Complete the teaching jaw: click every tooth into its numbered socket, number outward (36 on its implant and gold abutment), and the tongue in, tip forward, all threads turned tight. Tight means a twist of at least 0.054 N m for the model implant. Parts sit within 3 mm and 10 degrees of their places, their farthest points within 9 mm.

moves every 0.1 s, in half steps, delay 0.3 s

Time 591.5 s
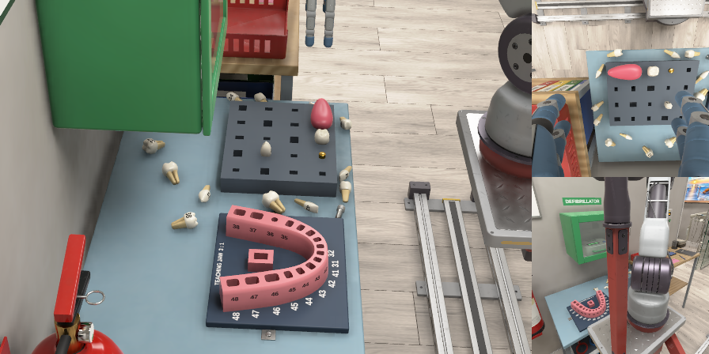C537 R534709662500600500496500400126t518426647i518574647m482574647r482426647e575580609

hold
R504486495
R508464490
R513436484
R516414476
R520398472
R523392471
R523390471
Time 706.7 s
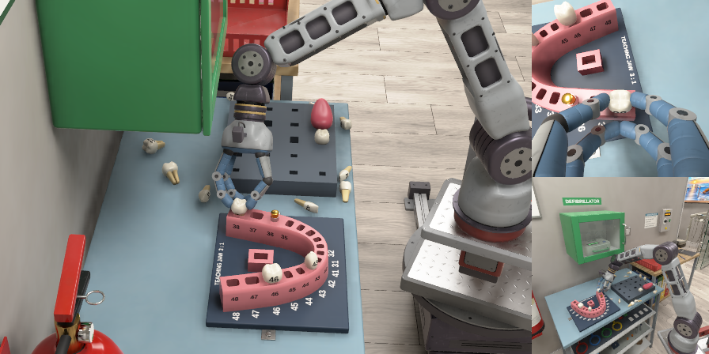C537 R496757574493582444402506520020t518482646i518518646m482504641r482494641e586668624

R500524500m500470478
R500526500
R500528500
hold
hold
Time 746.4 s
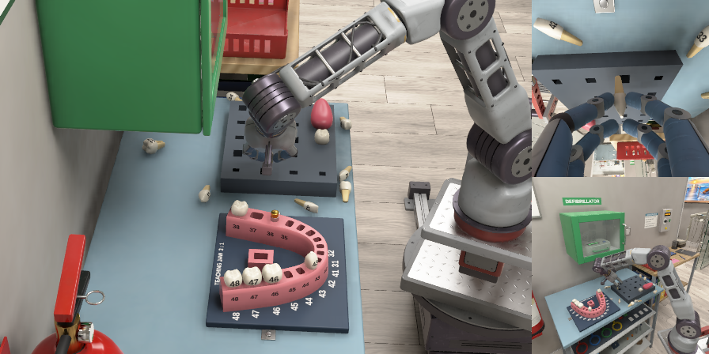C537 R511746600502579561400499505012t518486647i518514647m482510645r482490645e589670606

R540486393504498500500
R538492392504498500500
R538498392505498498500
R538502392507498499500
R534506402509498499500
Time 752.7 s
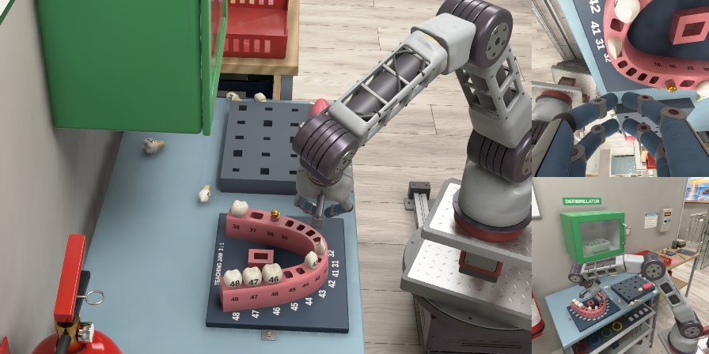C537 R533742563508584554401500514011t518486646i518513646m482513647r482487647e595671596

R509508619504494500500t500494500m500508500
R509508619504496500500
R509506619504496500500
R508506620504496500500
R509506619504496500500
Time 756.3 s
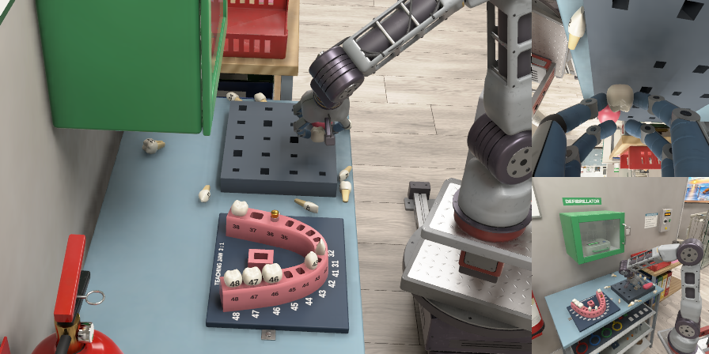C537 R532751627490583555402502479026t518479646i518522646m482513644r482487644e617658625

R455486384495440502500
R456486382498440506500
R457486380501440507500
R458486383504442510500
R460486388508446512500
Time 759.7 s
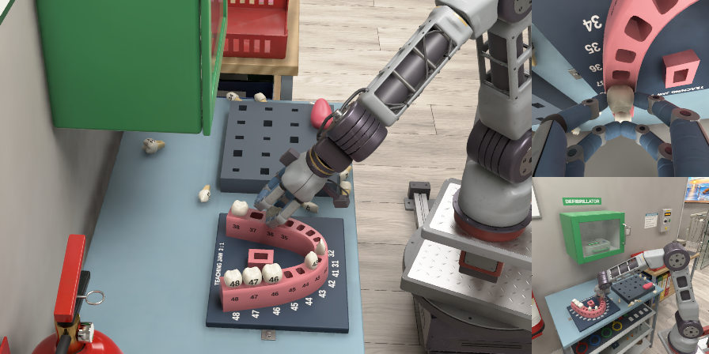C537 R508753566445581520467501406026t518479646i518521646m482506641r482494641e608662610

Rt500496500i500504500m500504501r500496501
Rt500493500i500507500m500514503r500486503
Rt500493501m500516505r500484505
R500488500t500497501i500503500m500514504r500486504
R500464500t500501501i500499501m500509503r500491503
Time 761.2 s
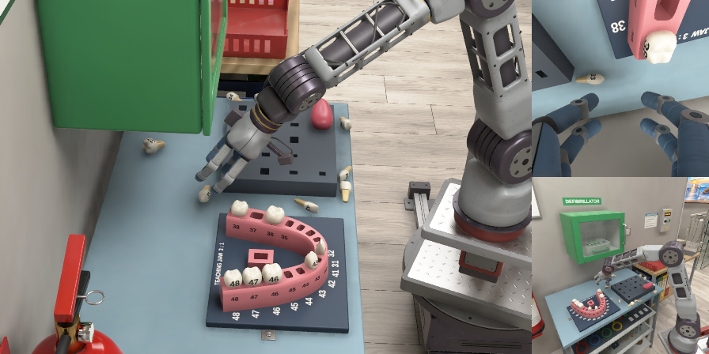C537 R479751588443582507476492403050t518467647i518533647m482533647r482467647e596665617

R481534514
R496516505
R500504500
hold
hold
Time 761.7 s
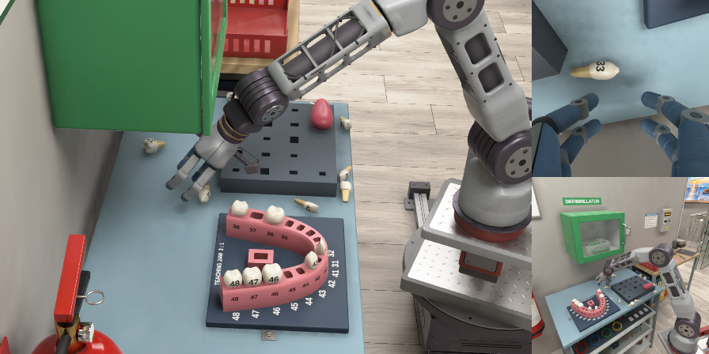C537 R468761595443582507476492403050t518467647i518533647m482533647r482467647e585669617

R501512498
R501522498
R501528498
R503524499
R506516496
R512506492
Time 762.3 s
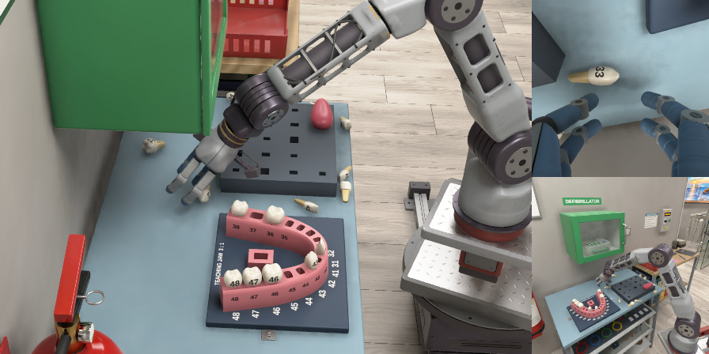C537 R468764595443582507476492403050t518467647i518533647m482533647r482467647e584670616

R514500488
R513496490
R509482495
R503466499
R500472500
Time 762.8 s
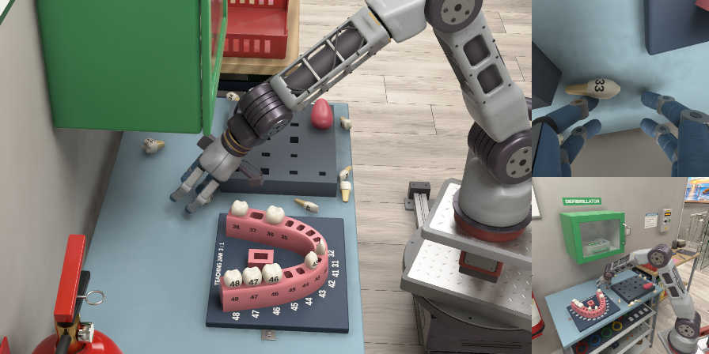C537 R471767593443582507476492403050t518467647i518533647m482533647r482467647e585670615

hold
hold
hold
hold
hold
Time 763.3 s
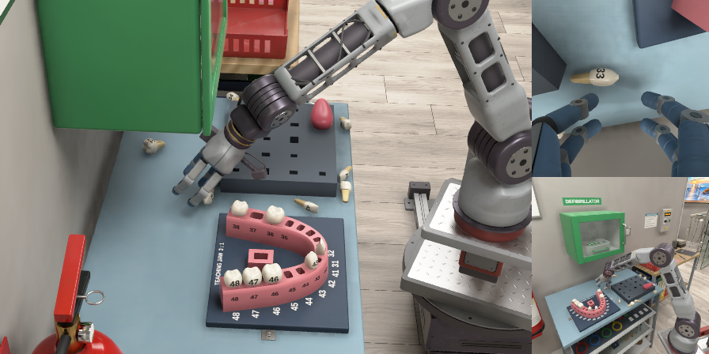C537 R472762592443582507476492403050t518467647i518533647m482533647r482467647e587668616

hold
hold
hold
hold
R508478492507502503500t500503500i500497500m500497500r500504500
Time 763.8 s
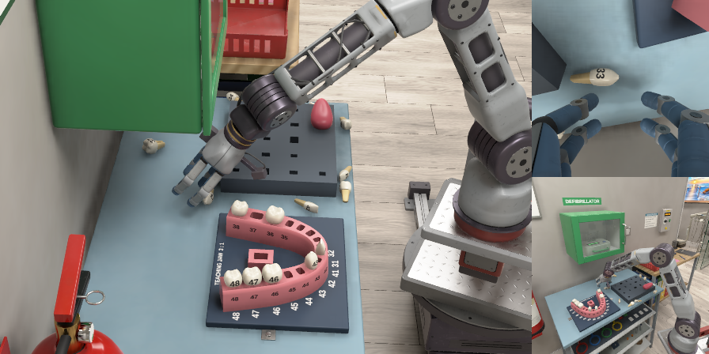C537 R472762592443582507476492403050t518467647i518533647m482533647r482467647e587668616

R515456485517506507500t500505500i500495500m500495500r500505500
R522440479521518511500t500505500i500495500r500505500
R523440481522534516500t500505500i500495500m500495500r500505500
R523448486517548522500t500502499i500497499r500504499
R520462489511558526500t500506499i500491498m500491498r500510498
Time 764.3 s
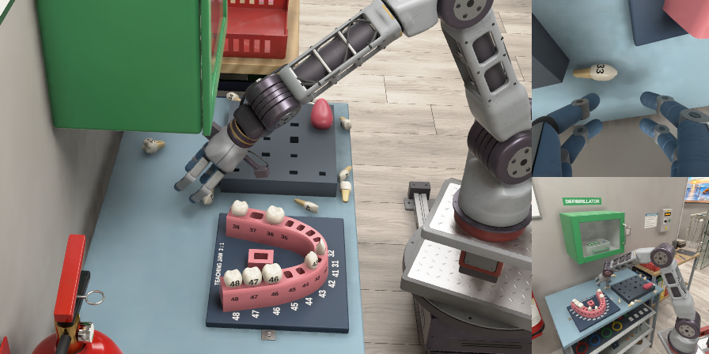C537 R474756591441579516473498404044t518470647i518530647m482530647r482471647e591667613

R520476489510562528500t500501500i500498500m500498500r500501500
R517486485511560526500t500503500i500495499m500495499r500505499
R512494481513558521500t500499501i500503501m500503501r500496501
R505500478515554517500i500502501m500502501
R485508483513552516500
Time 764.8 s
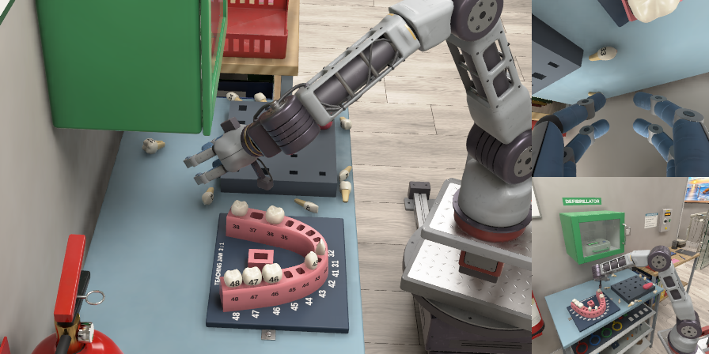C537 R480744588443562554431499428031t518476646i518523646m482523646r482478646e588672601

R466514494509554521500
R456526512501556524500
R460534524492556525500
R481538531485550509500
R504540528481540488500
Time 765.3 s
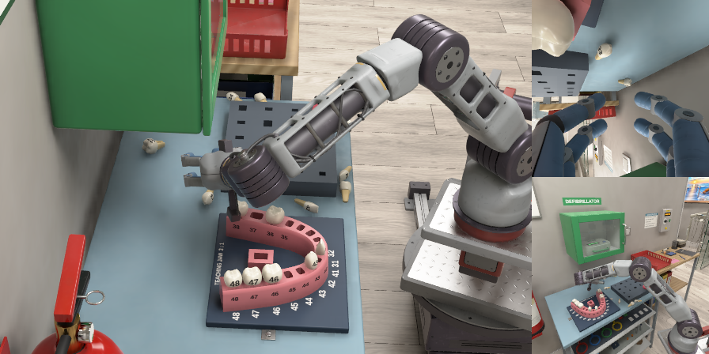C537 R477745585468547582405489470034t518475647i518525647m482525647r482475647e569693586

R519534521480528476500
R524532516483520473500
R518530510489514480500
R508532506494508489500
R504520500
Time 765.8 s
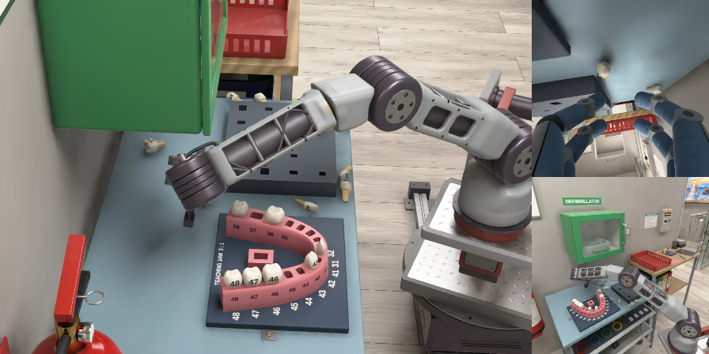C537 R477755592502559581401492509034t518475647i518525647m482525647r482475647e556706588

hold
R500500500
hold
R501502503
R501514509498498499500
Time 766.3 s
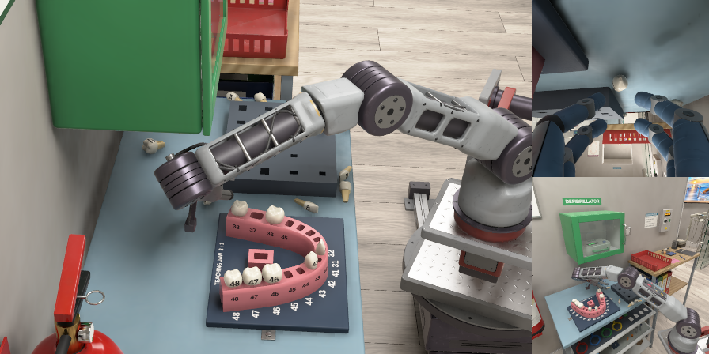C537 R479760593511561578401500514034t518475647i518525647m482525647r482475647e554708588

R500526515t500502500i500498500m500498500r500502500
R500530520500498500500t500506500i500494500m500494500r500505500
R501528518i500491500m500491500r500509500
R502518512t500506500i500495500m500494500r500505500
Rt500506500i500494500m500494500r500505500
Rt500502499i500498499m500498499r500502499
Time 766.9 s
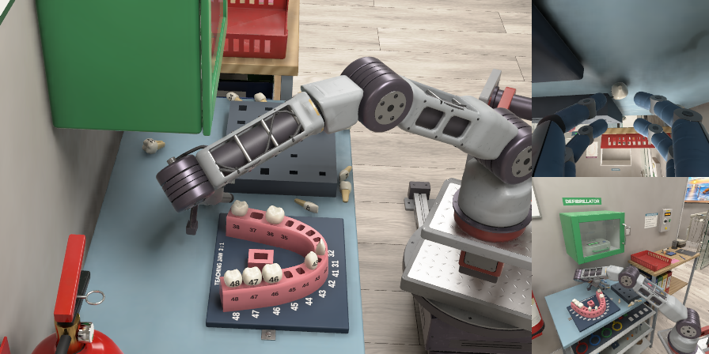C537 R479765596510561578401500512027t518479647i518522647m482522647r482477647e555706590

Rt500502498i500495498m500495498r500504498
Ri500495498
Rt500504499i500494498m500496499r500504499
R500496500i500495499r500503500
R495480496504498502500
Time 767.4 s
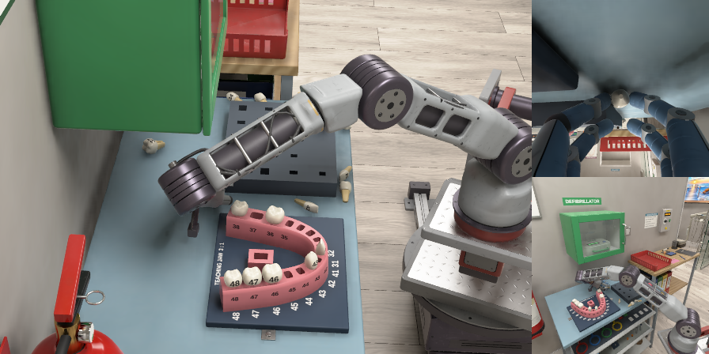C537 R479767597510562578401500512019t518482646i518517646m482514646r482484645e555706590

R488458488510496506500
R476440468522492516500
R475430451528488520500
R511426437519486517500
R553426435504490510500
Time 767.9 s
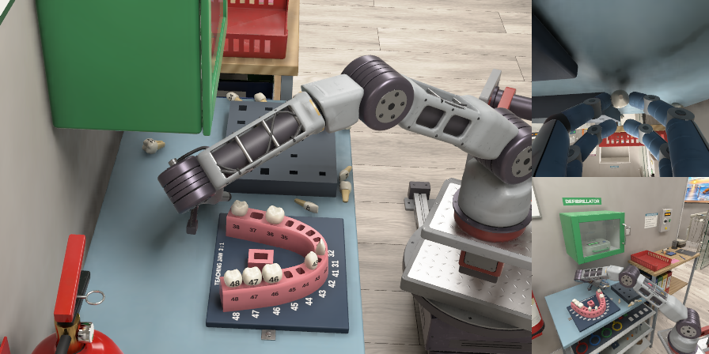C537 R477761595506558581401496510018t518483647i518517647m482511645r482488645e555707587

R584436439490492504500
R596456440479494498500
R598464437470492494500
R588478428463488489500
R572486430455486483500
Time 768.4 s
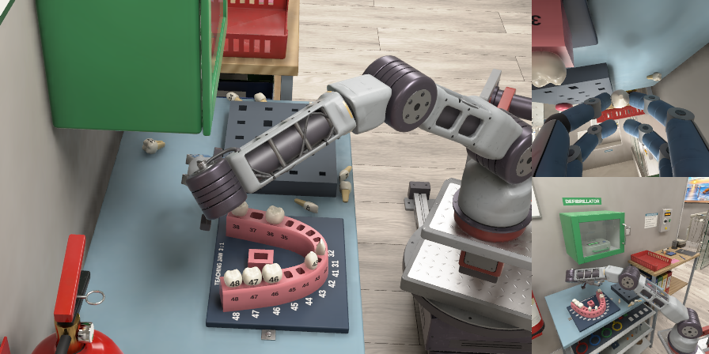C537 R488743579492553584401485500018t518483646i518517647m482511645r482488645e570694583

R557494435451482477500
R550500447450478475500
R550506458450476475500
R555512473449470477500
R560518481450464479500
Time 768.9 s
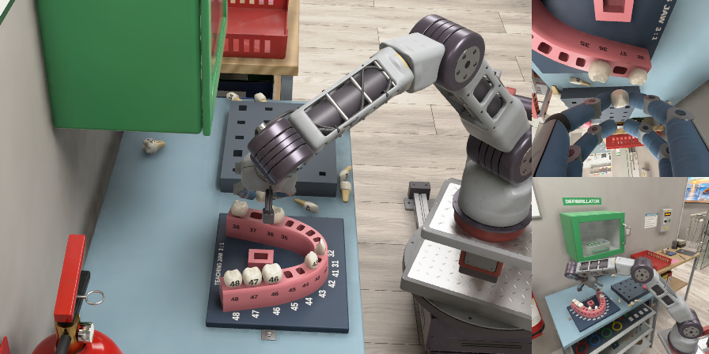C537 R508739561492581558401497490018t518483646i518517647m482511645r482488645e585679588

R563520494458462487500
R559524503467464495500
R543526505478474500500
R522528505488486502500
R506520502
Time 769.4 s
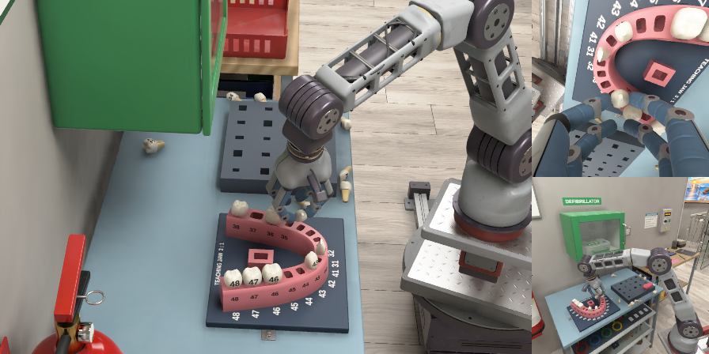C537 R524744555496598518409504459018t518483646i518517647m482511645r482488645e600666604

R502506501
hold
hold
R498500499504500502500
R498502499506500502500
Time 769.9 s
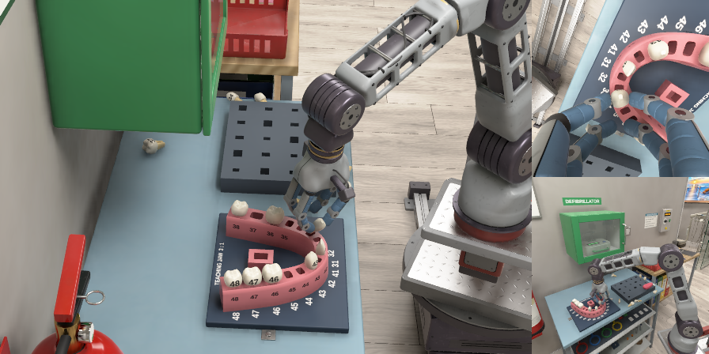C537 R529749555494599510413500451018t518483646i518517647m482511645r482488645e603664607

R497510501
R498516506502500501500
R497512507
R494504508
R493500512
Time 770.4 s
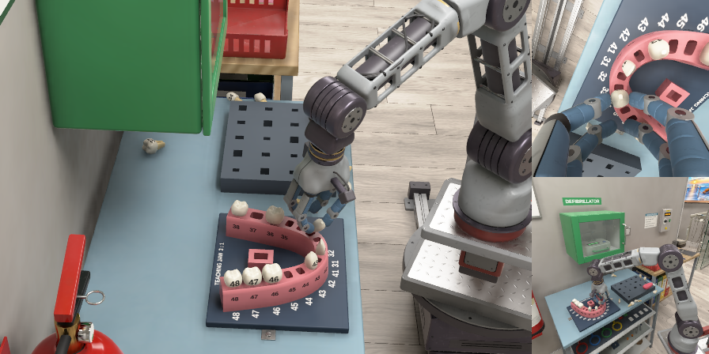C537 R528750555493599513413500451018t518483646i518517647m482511645r482488645e603664606

R492500514
R492500514
R492502514
R495504511
R497506507
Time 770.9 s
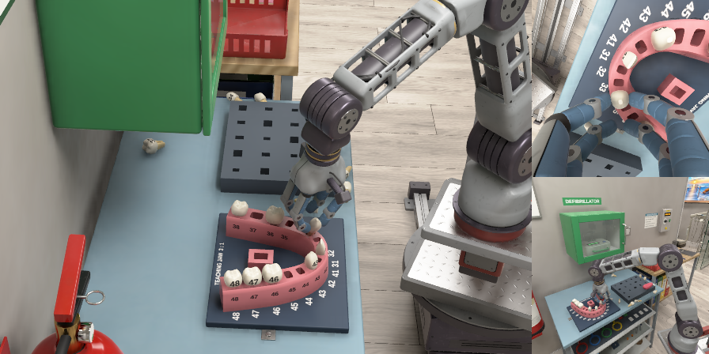C537 R526751558493599513413500451018t518483646i518517647m482511645r482488645e602664607

hold
hold
R500502500
hold
Rt500504499i500493498m500498500r500502500
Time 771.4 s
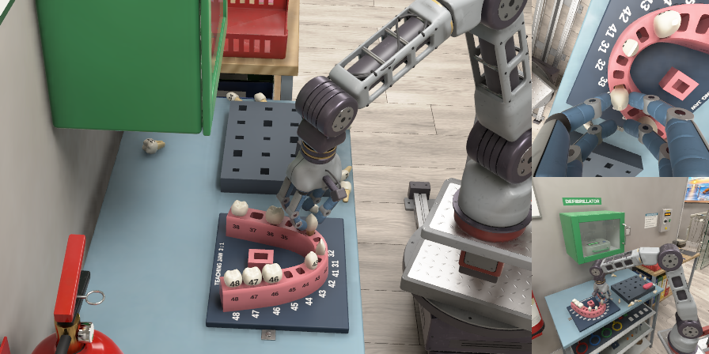C537 R525752560493599513413500451017t518483646i518516647m482511645r482488645e602664608

R500504500t500509497i500486495m500491497r500509497
R501510498t500515494i500478490m500484492r500516492
R501512498t500517493i500476489m500483492r500517492
R501512498t500517493i500476489m500486493r500514493
R501514498
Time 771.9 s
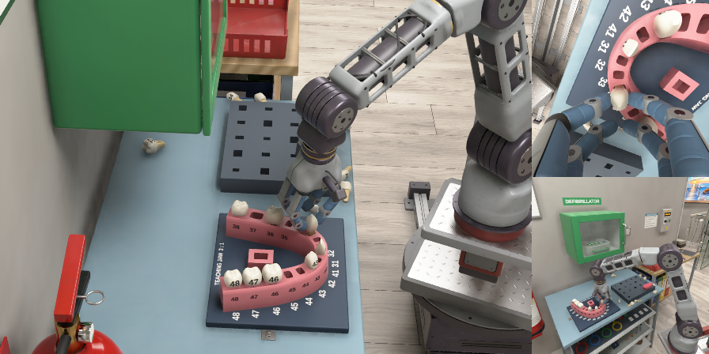C537 R525753560493599513413500451015t518484646i518515646m482506644r482492644e602664608

R501516498
R500520500t501520491i500471485m500482490r500518490
R500526500t501523489i500467482m500478487r500522487
R501528498t501527486i500463478m500474483r500526483
R501530498t501530484i500460475m500471480r500530480
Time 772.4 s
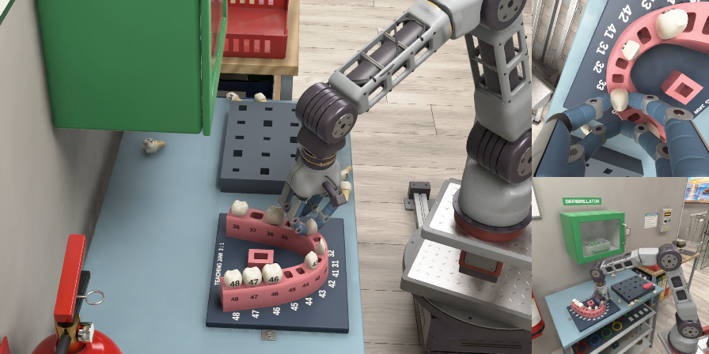C537 R525755560493599513413500451014t518485646i518515646m482505643r482494643e601665607

Rt501532481i500456471m500467476r500533476
Rt501533480i500455469m500466474r500535474
hold
hold
R501514498t500518492i500474488m500481489r500519489
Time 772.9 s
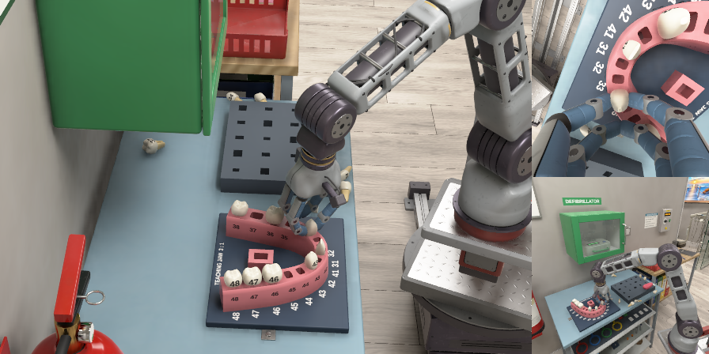C537 R525756560493599512413500450013t518485645i518514645m482504642r482495642e601665607

R501502498t500500501i500499500m500499500r500501500
R501498498t500499500i500500501m500501500r500499500
R501496498
Rt500500499i500500499m500500499r500500499
Rt500500499i500500499
Rt500496499i500504499m500504500r500496500
Rt501493500i500506500m500512502r500490502
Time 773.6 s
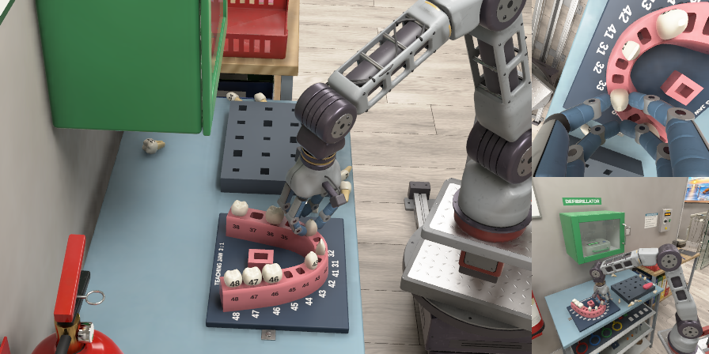C537 R525755560493599513413500451018t518483646i518517647m482506643r482492643e601665607

Rt501493501m500513503r500488503
R500488500t501497501i500503501m500511503r500490503
R500466500t500501501m500507502r500494502
R489454515497494501500t500498501i500504501m500508501r500492501
R465460548491478505500t500494500i500507500m500510500r500491500
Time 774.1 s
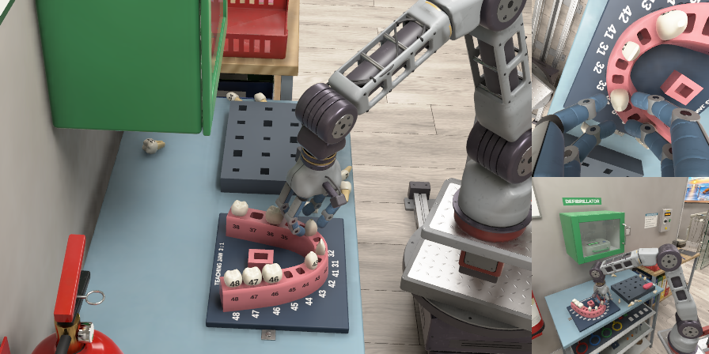C537 R525754560493599513413501451030t518476646i518522646m482517645r482483645e601665607

R445472579486462507500t500494500m500508500r500492500
R440478598485450509500
R444486609488440514500
R452496615491432522500
R455504613493432527500
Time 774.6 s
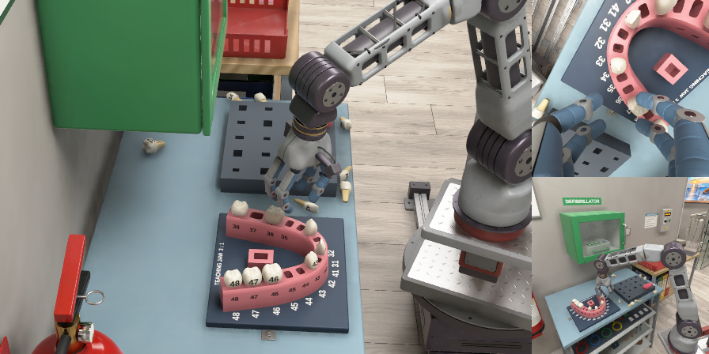C537 R517745571488599504425493435042t518471646i518528647m482529646r482472646e605661617

R448508610494442530500
R438510607491450531500
R432512602488458530500
R426514599488462528500
R421518597491462527500
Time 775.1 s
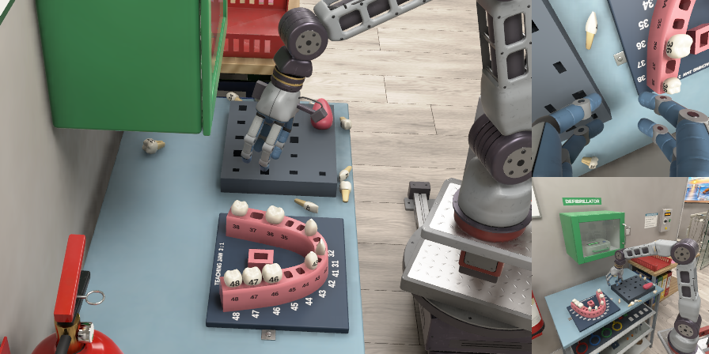C537 R502745600470594482475474407043t518470647i518530646m482530646r482470646e609659629

R417524589496458524500
R414528581503454523500
R406530569512450524500
R399530555522448526500
R395526539528448527500
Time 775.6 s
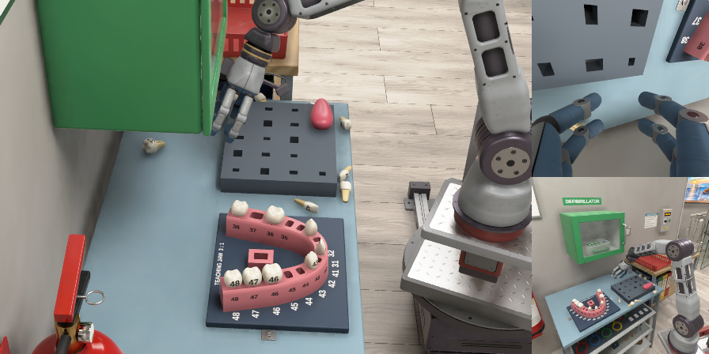C537 R481749625460583461518465408043t518470647i518530646m482530646r482470646e591666639

R397520529530452526500
R416520519526462522500
R448524511518478514500
R475522503510490508500
hold
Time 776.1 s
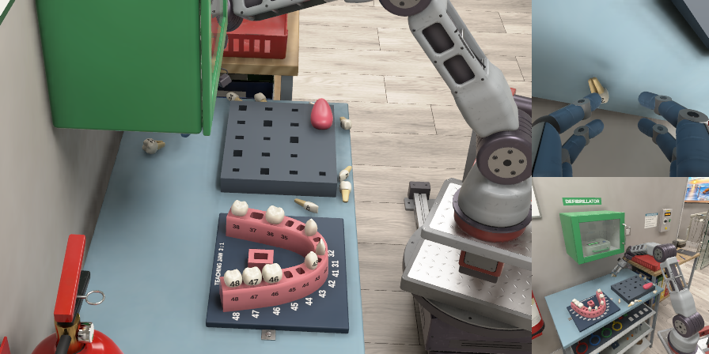C537 R454756637461583460563492423043t518470647i518530646m482530646r482470646e567681645

R498502499
hold
hold
R495508496
R489518491500502500500
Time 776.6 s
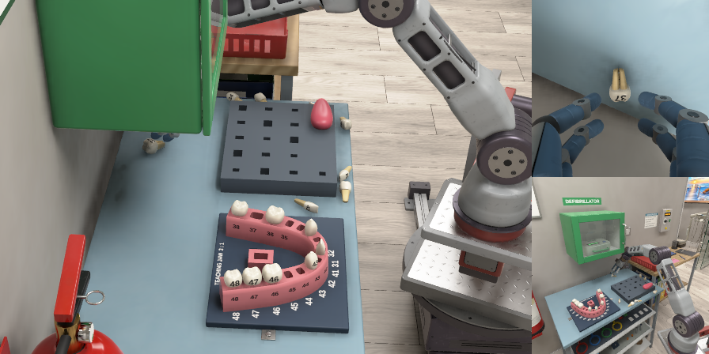C537 R448760638459583461569500427043t518470647i518530646m482530646r482470646e564683645

R488524488
R489522489t500502500i500499500m500499500r500501500
R489520491t500505500i500495500m500495500r500505500
R490520492t500508500i500492500m500492500r500508500
R493514495t500505500i500494500m500490500r500510500
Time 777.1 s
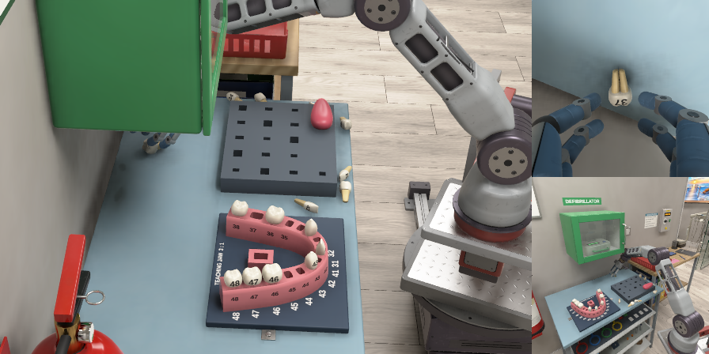C537 R446764636459583462568500427043t518471647i518529646m482530646r482470646e561686644

Rt500505500i500495500m500495500r500504500
Rt500504500i500500501m500496500r500504500
Rt500503499i500496499m500498499r500502499
Ri500495498
Rt500503499i500492498m500497499r500503499
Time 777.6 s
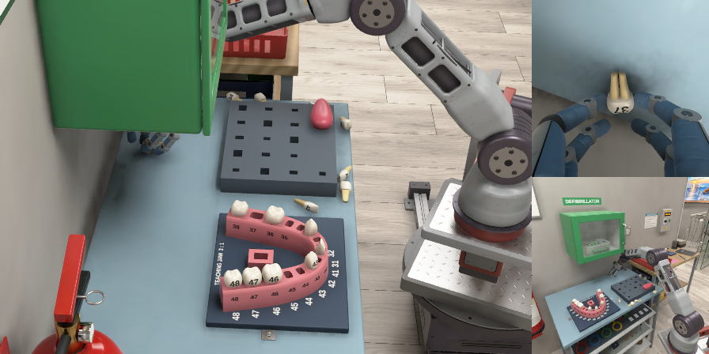C537 R445767635459583462568500427029t518478647i518524647m482520646r482479646e560687644

R502500501500502500500
R511498515501510498500t500504499i500494499
R520496530501518498500i500495499
R524496540501522498500
R526498541501522498500
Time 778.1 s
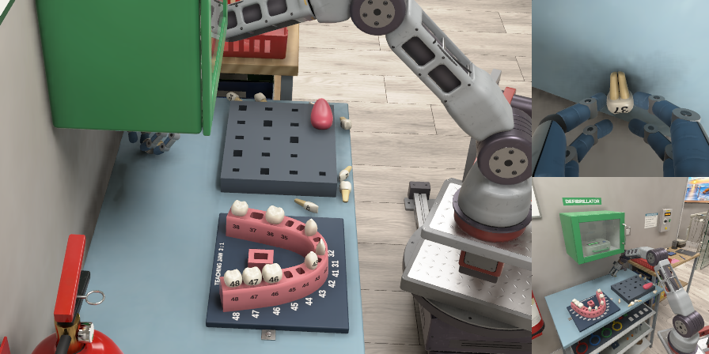C537 R446767636458583463566500425028t518478647i518522647m482517645r482483645e561686644

R526498541499524497500
R526498541501524498500
R528500542500524500500
R528500542500524500500
R528500542500524500500
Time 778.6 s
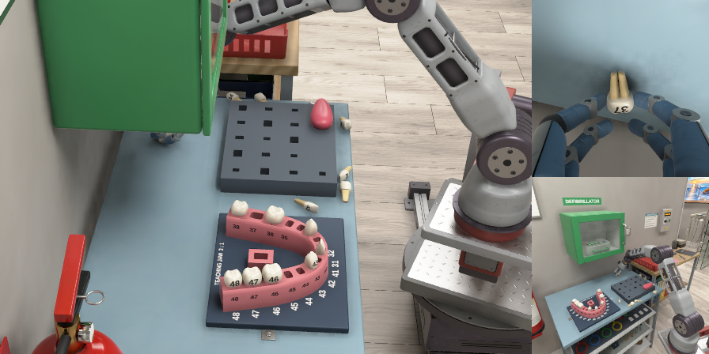C537 R452766647453584473548499412028t518478647i518522647m482517645r482483645e568680646

R526502541499524502500
R525502539499522502500
R521504533499518502500
R512502518500510500500
R504500506
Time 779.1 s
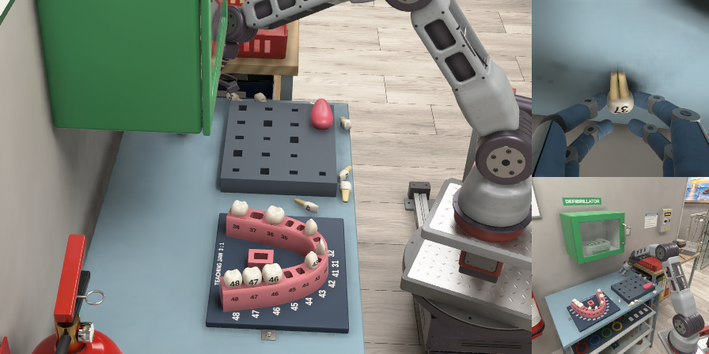C537 R459766659447583483528499404028t518478647i518522647m482517645r482483645e576675647

R500500500
R500500500500500500500
hold
Rt500503499i500496499
R500500500499500502500t500501500i500499500
R502500501498500504500t500499500i500501500
R502500501499500502500m500501500r500499500
R500500500501500498500t500499500i500501500m500502500r500498500
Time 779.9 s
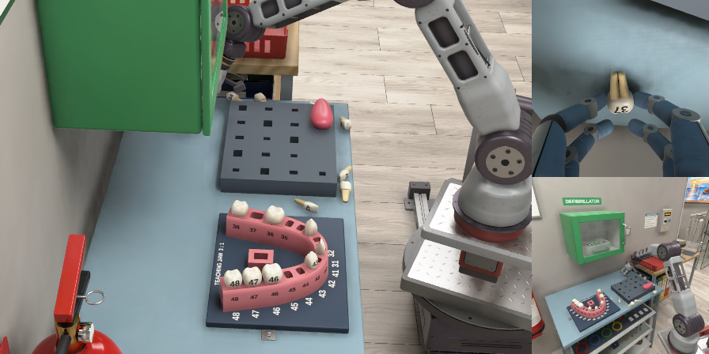C537 R461767661446583486524499403028t518478647i518522647m482517645r482483645e577674648

Rt500499500i500501500
Rt500497500i500503500m500504500r500496500
Rt500494500i500506500m500509501r500491501
Rm500510501r500490501
hold
